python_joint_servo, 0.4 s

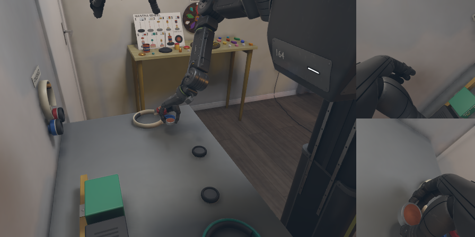R joints 59 79 -120 121 -1 -57 120, 333 -377 77, -1 0 -100, 88 -48 -1, 31, tips 12 17 104, 20 61 105, 5 61 105, -8 35 47, -18 35 43. L joints 142 13 -114 102 101 -68 84, 473 -30 528, 0 0 -100, -100 0 0, 81, tips 13 10 103, 18 -89 104, 3 -90 105, -11 -90 102, -24 -88 86. Torso joints 863. Base. Camera 495 452 587, -20 -84 -51, -97 23 0
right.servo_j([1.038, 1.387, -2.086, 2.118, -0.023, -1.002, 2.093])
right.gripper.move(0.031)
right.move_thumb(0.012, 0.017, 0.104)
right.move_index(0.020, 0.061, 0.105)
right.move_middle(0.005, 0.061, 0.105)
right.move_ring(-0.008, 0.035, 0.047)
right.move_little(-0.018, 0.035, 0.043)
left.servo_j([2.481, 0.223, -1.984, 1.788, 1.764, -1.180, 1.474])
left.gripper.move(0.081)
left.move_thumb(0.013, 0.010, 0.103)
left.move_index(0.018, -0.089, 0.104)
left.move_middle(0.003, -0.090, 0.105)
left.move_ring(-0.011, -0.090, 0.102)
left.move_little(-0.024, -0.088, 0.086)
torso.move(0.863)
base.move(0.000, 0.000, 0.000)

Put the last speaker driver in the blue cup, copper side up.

right.servo_j([1.019, 1.502, -2.028, 1.984, 0.119, -0.937, 2.196])
right.gripper.move(0.016)
right.move_thumb(0.013, 0.032, 0.101)
right.move_index(0.019, 0.053, 0.103)
right.move_middle(0.005, 0.054, 0.103)
right.move_ring(-0.009, 0.036, 0.047)
left.servo_j([2.481, 0.224, -1.984, 1.788, 1.763, -1.180, 1.473])
